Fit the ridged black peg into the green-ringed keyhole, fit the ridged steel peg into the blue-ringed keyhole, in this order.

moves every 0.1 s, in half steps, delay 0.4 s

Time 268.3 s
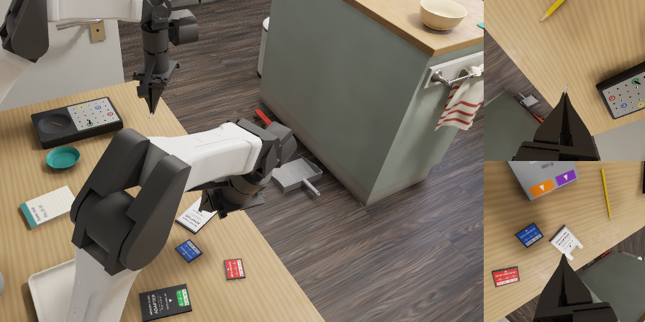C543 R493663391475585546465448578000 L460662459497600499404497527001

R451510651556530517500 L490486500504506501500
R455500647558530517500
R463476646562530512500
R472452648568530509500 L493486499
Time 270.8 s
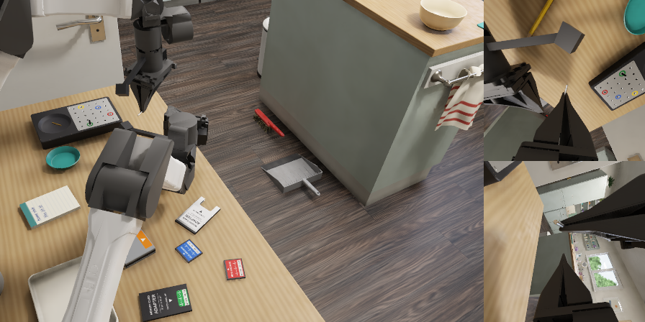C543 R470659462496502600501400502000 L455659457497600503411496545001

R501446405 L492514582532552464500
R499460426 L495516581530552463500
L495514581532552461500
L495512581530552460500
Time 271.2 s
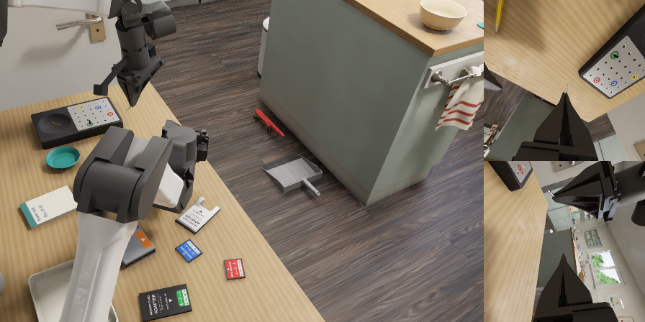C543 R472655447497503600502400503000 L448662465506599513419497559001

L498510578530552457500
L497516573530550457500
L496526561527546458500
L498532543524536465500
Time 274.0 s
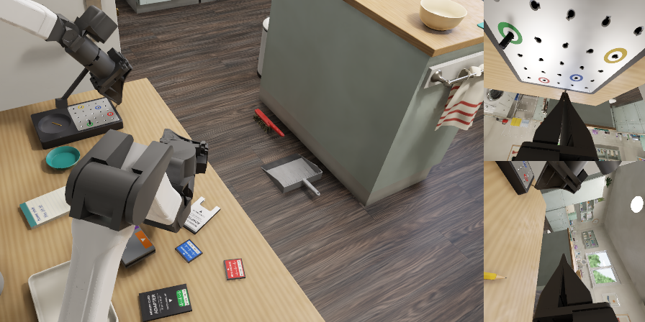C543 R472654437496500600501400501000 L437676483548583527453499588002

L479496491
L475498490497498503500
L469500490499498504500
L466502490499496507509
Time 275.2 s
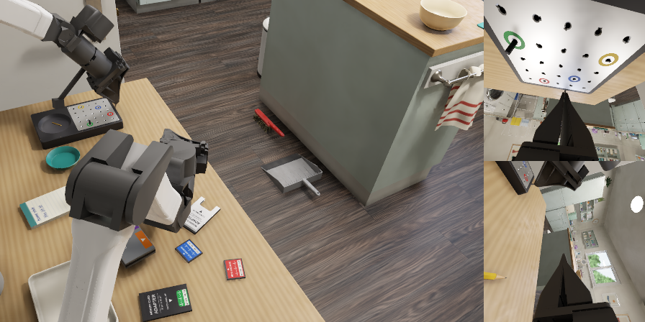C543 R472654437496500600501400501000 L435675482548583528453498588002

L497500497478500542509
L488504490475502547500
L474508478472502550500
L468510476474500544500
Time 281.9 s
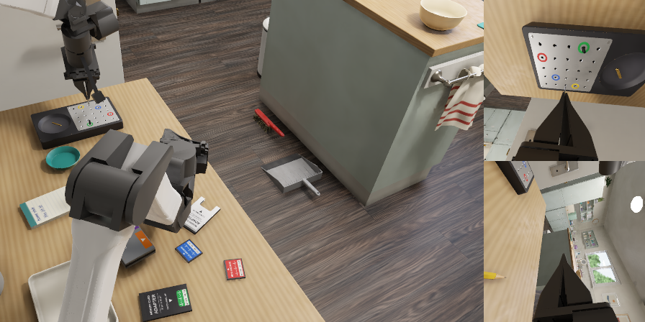C543 R472654437496500600501400500000 L417669477482593531407494465001

hold
L502506501500498500500
L510504500498498496500
L512508502
L510512500495498496500
L510516500494498498500
L508520499494498501500
L507522501
L507518501494498501500
L507514501
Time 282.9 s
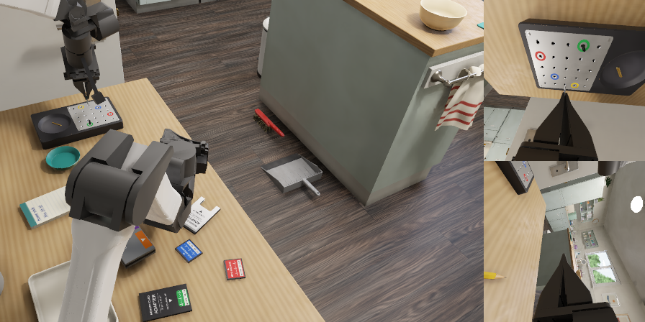C543 R472654437496500600501400500000 L417669477481593531407493465001

hold
hold
hold
hold
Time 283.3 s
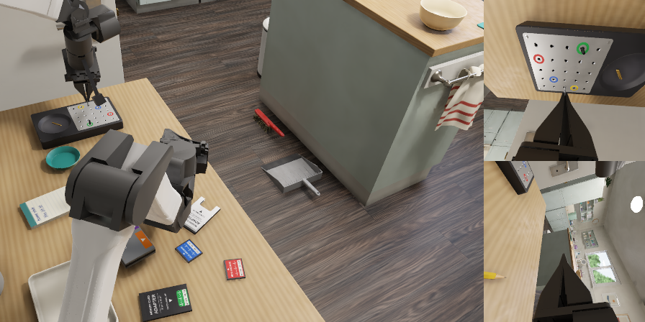C543 R472654437496500600501400500000 L417670477480593530407491465001

L505498512505498497500
L502484520513498497500
L502480523515498497500
L503482521
L500498518510498500500
L498512512503498505500
L498518509501498506500
L496520507
L496520507
hold
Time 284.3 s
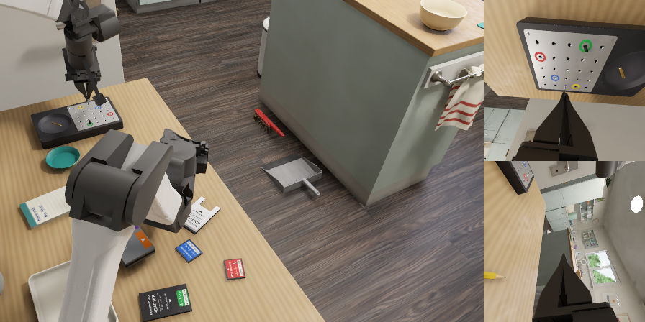C543 R472654437496500600501400500000 L417670478480593532407492465001

hold
hold
hold
L498502499500498500500
L501488493498500496500
L501484493
L499486492
L498500490493498499500
L496512489490498502500
L495518491489498504500
L493520489
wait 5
L496500492494500501500
L498482493498500496500
L498478493
L498482493
L496496492494500501500
L496512492492498504500
L496518492491498505500
L496520492
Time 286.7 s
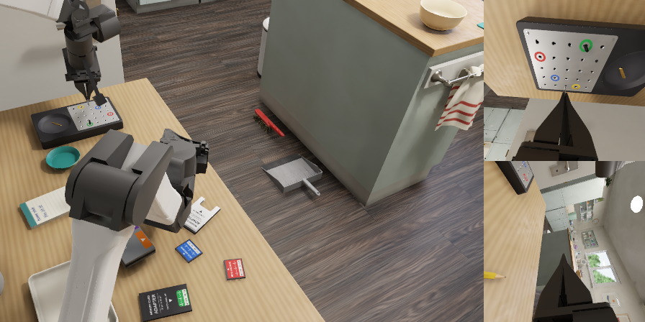C543 R472653437496500600501400500000 L417670478480593531407492465001

hold
hold
hold
hold
hold
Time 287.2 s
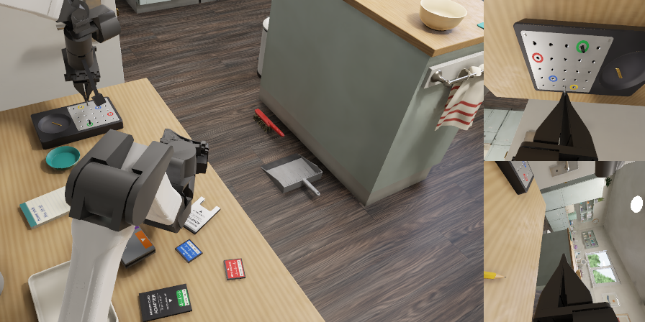C543 R472653437496500600501400500000 L416670478479593530407490465001

L501500506503498500500
L504484517511498496500
L505480519512498495500
L505482519511498496500
L503496518508498499500
L499512514503498503500
L498518512502498504500
L497520510501498506500
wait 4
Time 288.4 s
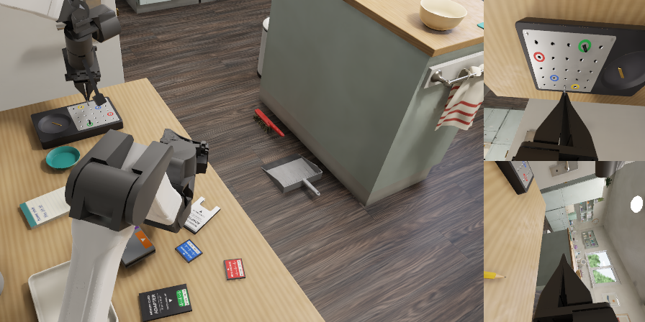C543 R472653437496500600501400500000 L417670478479593531407491465001

hold
L496518505498500506500
L497518500495500506500
L498518499
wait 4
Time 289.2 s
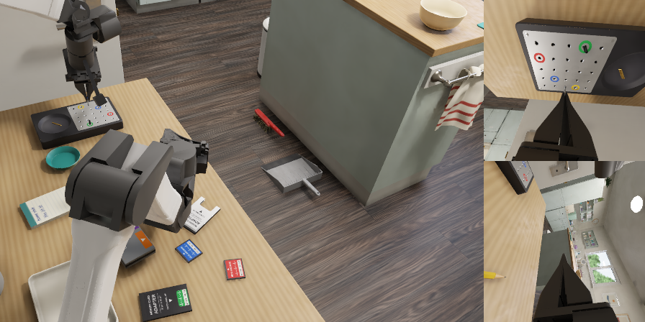C543 R472653437496500600501400500000 L417671478479593531407491465001

L499514504497500503509
L502520507
L502522507
L502522507
L504522508497500503500
L505520507
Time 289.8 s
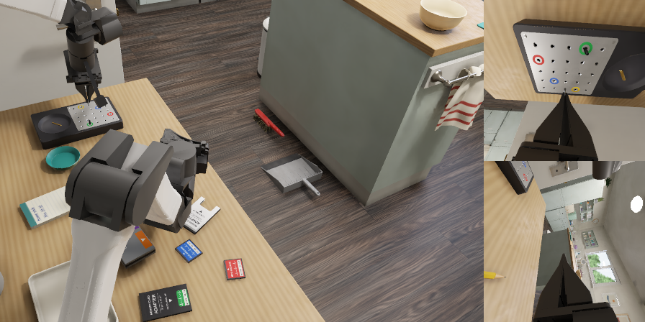C543 R472653437496500600501400500000 L417672478479593530407490465002

L505520507
L505518507
hold
hold
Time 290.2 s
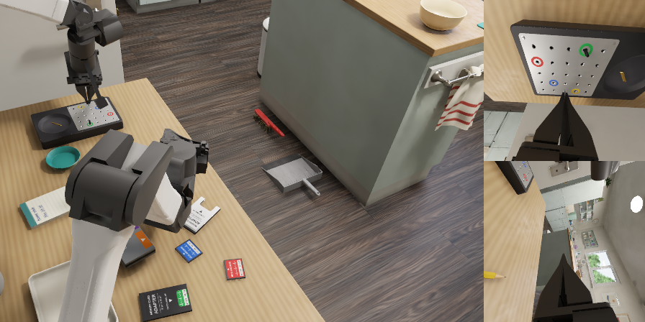C543 R472653437496500600501400500000 L417673478478593529407489465002

hold
L505504507500500500490
L505492504501500498520
L505490504
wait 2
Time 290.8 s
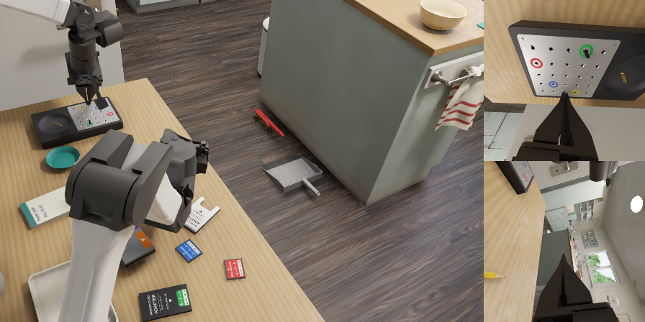C543 R472653437496500600501400500000 L417674478477593529407488465002

L505490504500500497500
L505488504486500491500
L506486505471502484500
L506480505459502477500
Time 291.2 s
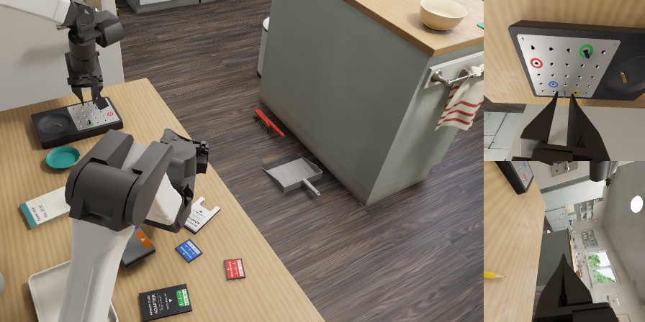C543 R472653437496500600501400500000 L417674478477593529407488465022

L506480502450502472500
L504484493446504471500
L504484483443512471500
L505486478451550478500
L505490478461594484500
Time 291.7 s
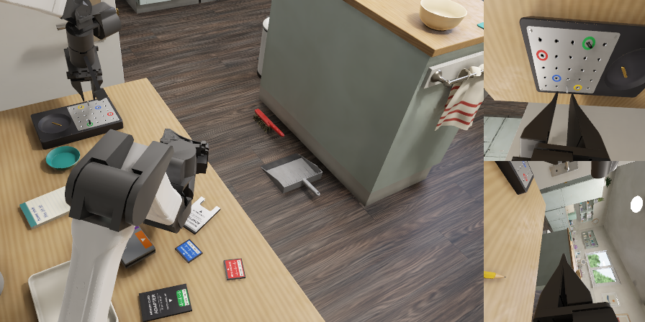C543 R472653437496500600501400500000 L417671480483596522407492464022

L507494479473634488500
L504498483482660490500
L503500487486676491500
L503502490489684491500
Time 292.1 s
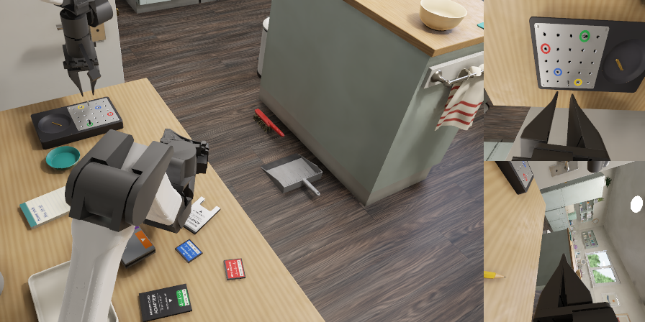C543 R472653437496500600501400500000 L417669481495600502405495470022

L498502496489686491500
L496502502491686492500
L498502506492688491500
L499502504492688491500
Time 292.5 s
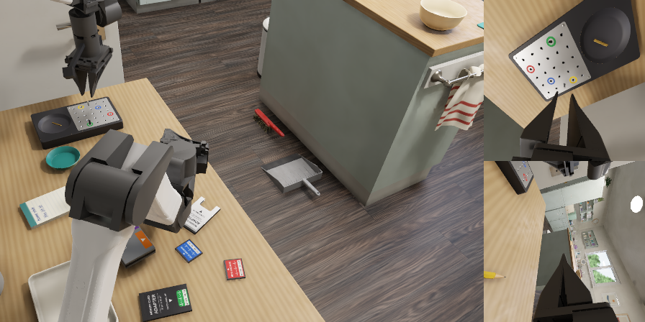C543 R472653437496500600501400500000 L418668479498600497405499533022

L499502502492688491500
L500498500493688489500
L505490504496690486500
L507484516497682482500
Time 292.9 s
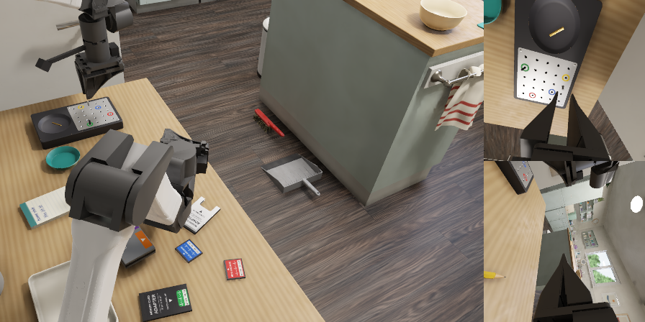C543 R472653437496500600501400500000 L418668479498600496456502590022

L491484549501646483500
L471486582504602485500
L463490592
L461494585506534492500
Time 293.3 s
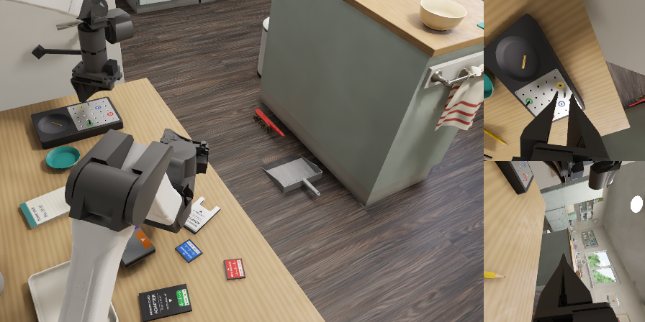C543 R472653437496500600501400500000 L416670477495600493523508597022

L484496551
L509496520
L520496504507512498500
L524498493
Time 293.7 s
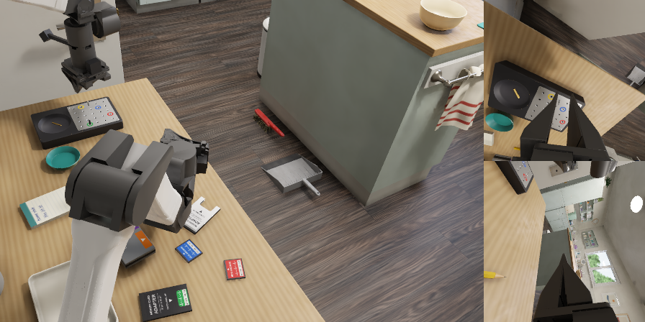C543 R472653437496500600501400500000 L411668486497600495571505570022

L526498485
L522498479
L518500476
L512500473
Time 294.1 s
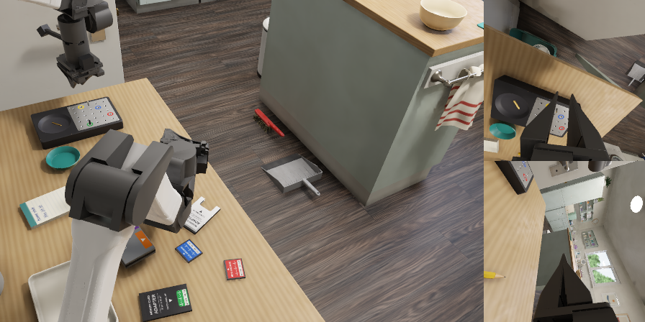C543 R472653437496500600501400500000 L409669489498600496575504566022

L512496473
L513492475
L516490474
L518490476
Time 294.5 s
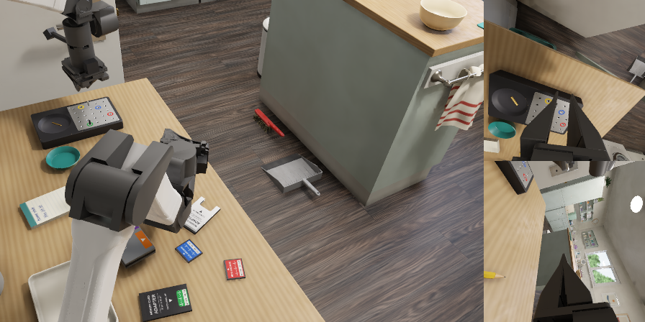C543 R472653437496500600501400500000 L413670486498600496577504563022

L516492474
L515494476
L510492482
hold
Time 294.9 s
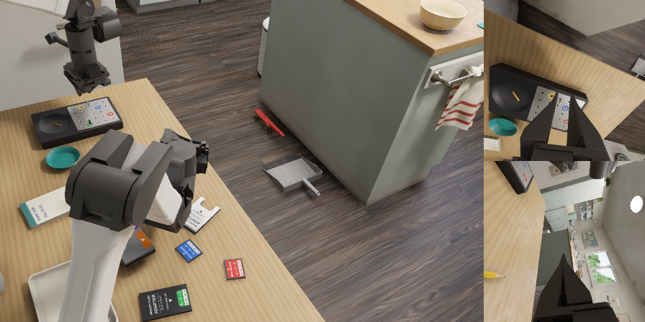C543 R472653437496500600501400500000 L415670482498600496578505563022

hold
hold
L501492498506498499500
hold
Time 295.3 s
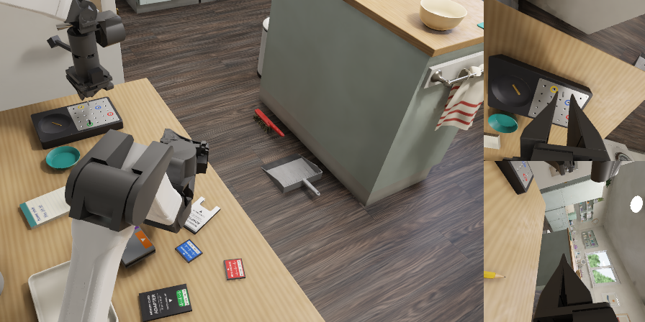C543 R472653437496500600501400500000 L417670479497600496578505563022

hold
L500508497505500504500
L498520496502500507500
L497526495
L498530493504498508500
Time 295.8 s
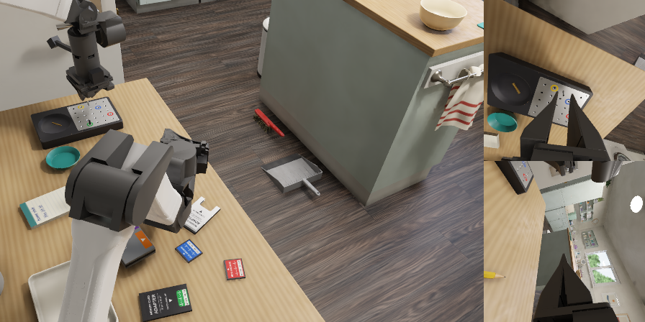C543 R472653437496500600501400500000 L417670479498600496577504564022

L498532493
L498530493504498508500
L498526496
hold
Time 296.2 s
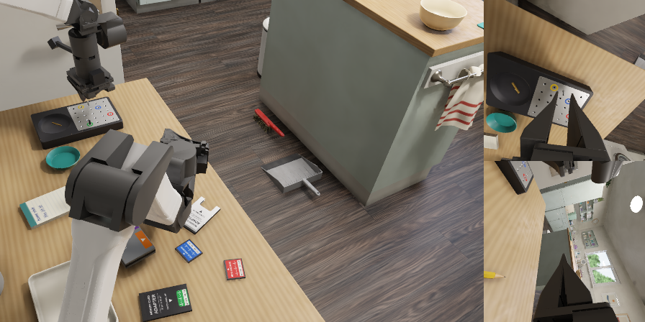C543 R472653437496500600501400500000 L418671478497600497577504564022

hold
hold
hold
L495516496501500506478
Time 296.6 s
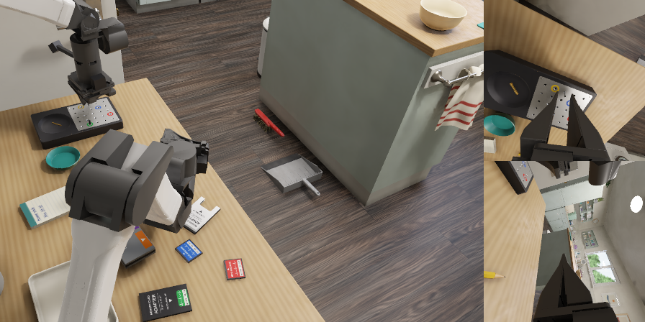C543 R472653437496500600501400500000 L418673477496600497577505564022

hold
hold
hold
hold
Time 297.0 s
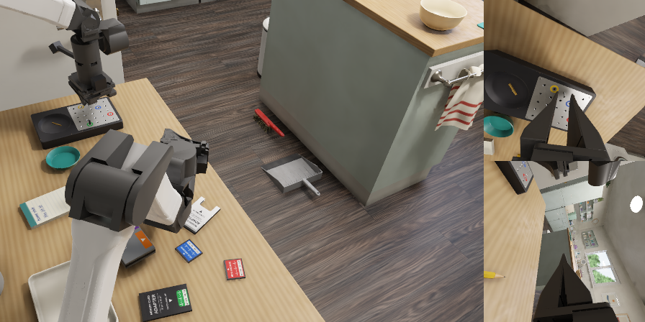C543 R472653437496500600501400500000 L418673478496600498577504564022

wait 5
L503486503503500500507
L509462508505500497500
L512448507505500494500
L512436507
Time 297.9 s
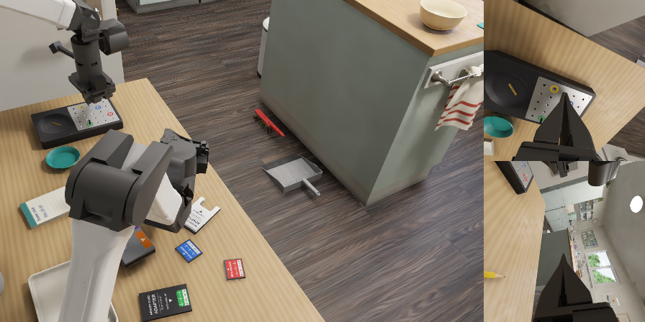C543 R472653437496500600501400500000 L418673478496600498577504564001

L512432507
L509432508506494492500
L506442505506468492500
L500456500505436497500
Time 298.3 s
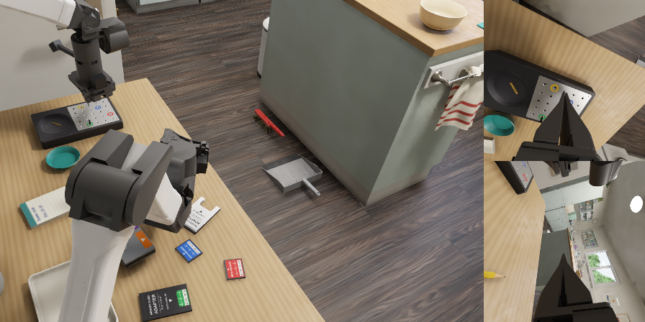C543 R472653437496500600501400500000 L418672478495600498577505564002

L497470497504406498500
L497480497504386498500
L495494496501372498500
L492508491499370502500
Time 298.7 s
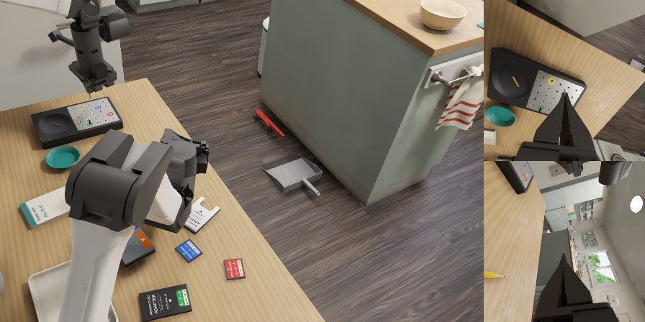C543 R472653437496500600501400500000 L420665479497600500574502567002

L487520469493380505500
L489528447489396507500
L501526452491414505500
L515524469493426505500
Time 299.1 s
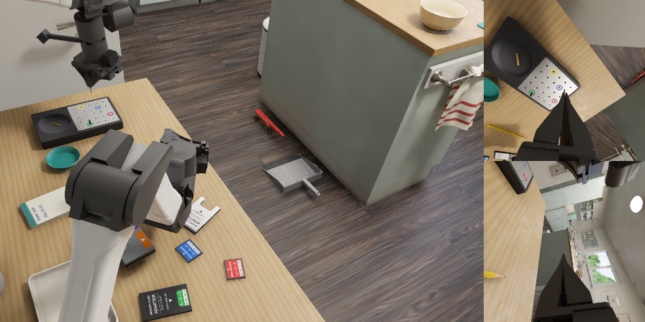C543 R472653437496500600501400500000 L420661479500600502539498592002

L524526486493436505500
L531528500496442505500
L530534504499454502500
L523538501500464500500
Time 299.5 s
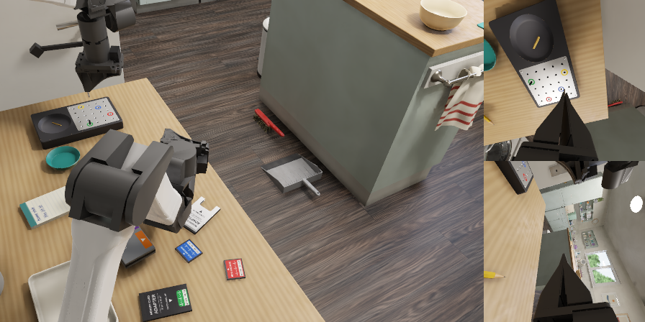C543 R472653437496500600501400500000 L419663476499600501496499600002

L514536499
L510532498
hold
hold
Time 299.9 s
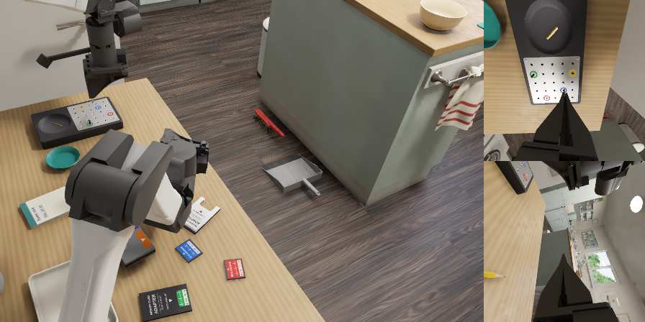C543 R472653437496500600501400500000 L422667475496600498472501596002

hold
hold
hold
L504518498497498500490
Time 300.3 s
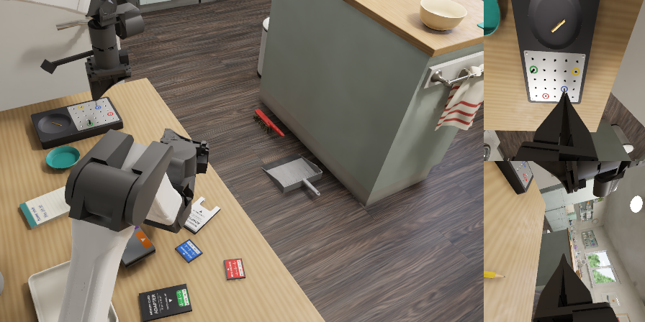C543 R472653437496500600501400500000 L423668476498600500466500594002

L509518502498500499500
hold
L509518502
hold
hold
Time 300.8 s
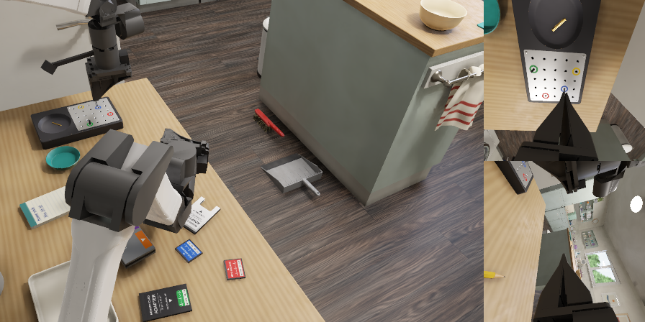C543 R472653437496500600501400500000 L424668476498600500465499594001

hold
hold
hold
L501508496
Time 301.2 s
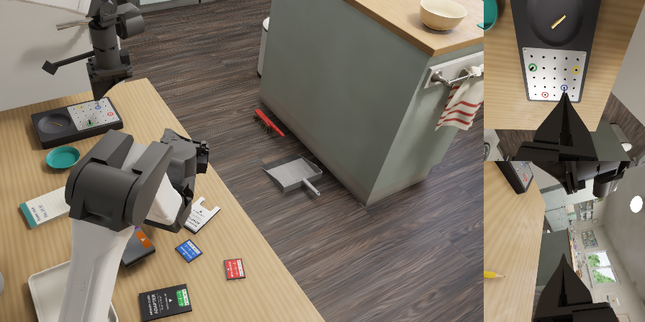C543 R472653437496500600501400500000 L424669476499600501465499594001

L496506492496500502500
L495508491495500503500
L495512491493500505500
L493518489492500506500
L493524489491500508500
L493526489
L493526489491500508500
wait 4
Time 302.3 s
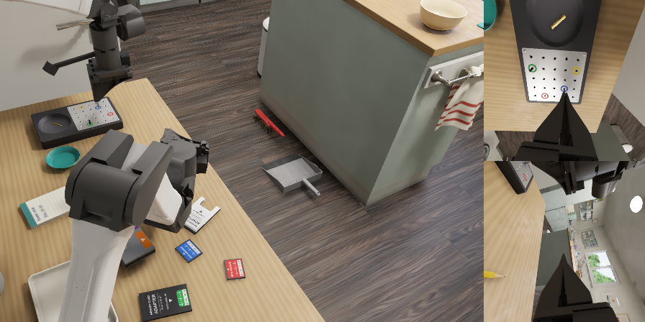C543 R472653437496500600501400500000 L424670476498600500465500594001

hold
L499520494495500503509
L501524498
L503526500
L503528500
L504528498
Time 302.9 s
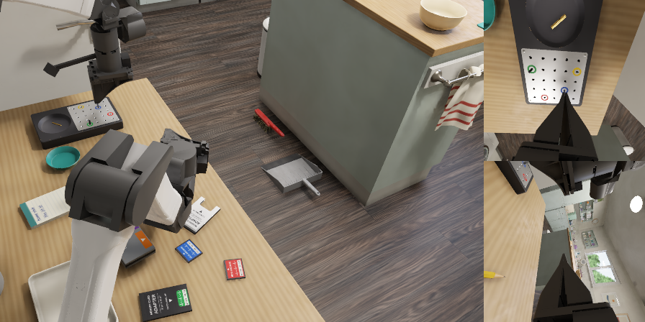C543 R472653437496500600501400500000 L424671476497600499465500594001

L504526498
L504524498496500502500
hold
hold
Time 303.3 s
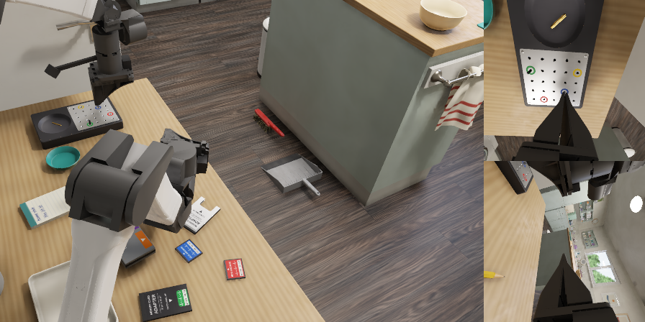C543 R472653437496500600501400500000 L424672476496600498465500594002

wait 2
L503506500500500500490
L504494501501500498512
L504490501
hold
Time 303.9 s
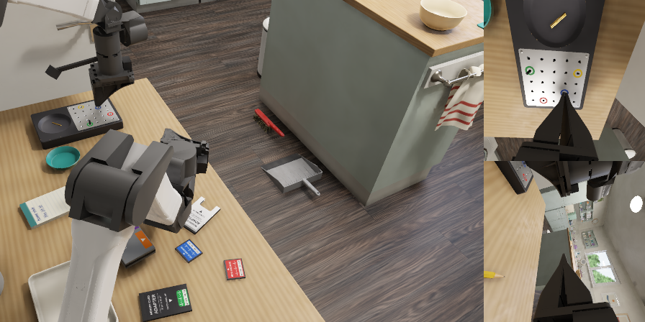C543 R472653437496500600501400500000 L424673476496600498465501594002

hold
L506486502503500497511
L509466502504500495500
L509444502506500492500
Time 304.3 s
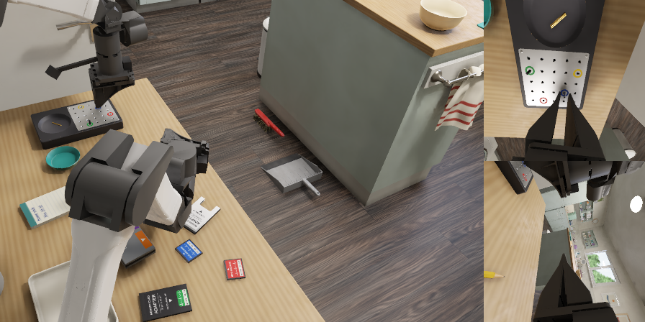C543 R472653437496500600501400500000 L424673476496600498465501594014

L498428496505502488500
L488418490503502484500
L480410489505502475500
L482410493509502471500
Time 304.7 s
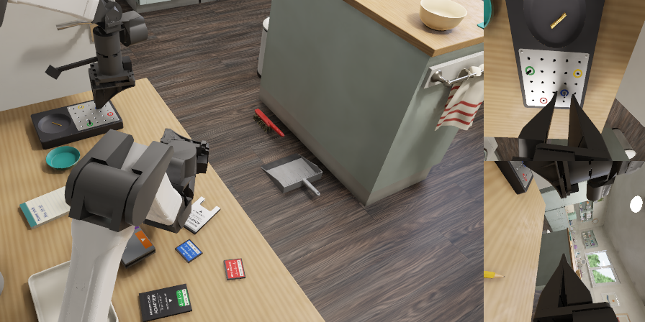C543 R472653437496500600501400500000 L424673476496600498465501594025

L483430496506502474500
L485456493504502483500
hold
hold
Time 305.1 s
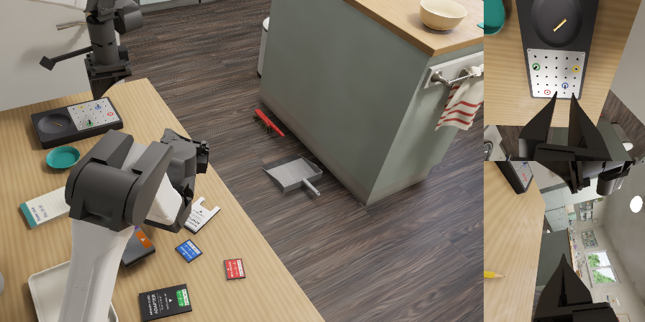C543 R472653437496500600501400500000 L423664476502600501466500594025

hold
hold
hold
hold
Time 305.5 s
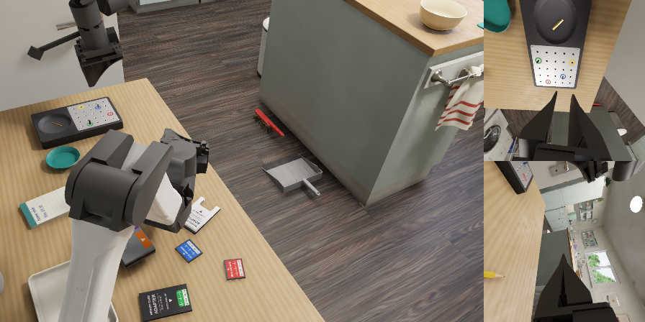C543 R472653437496500600501400500000 L422657476510599505465499594025

hold
hold
hold
hold
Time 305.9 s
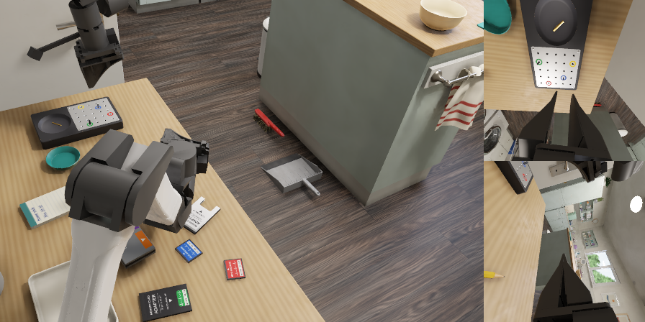C543 R472653437496500600501400500000 L422657476510599504466500594025

hold
hold
hold
hold
